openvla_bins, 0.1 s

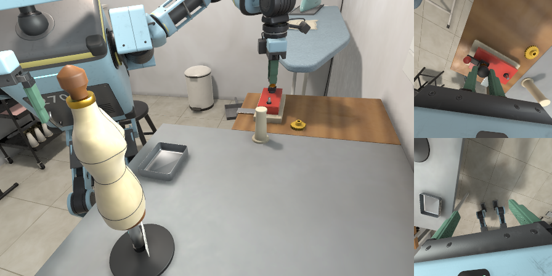R -372 -30 495, 10 82 56, -97 21 -14, 110. L 198 -184 795, 8 81 57, -5 58 -81, 24. Base. Camera 410, -10 -82 -56

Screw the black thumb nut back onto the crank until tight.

128 128 128 128 128 128 255 128 128 128 132 163 152 34 128 128 128
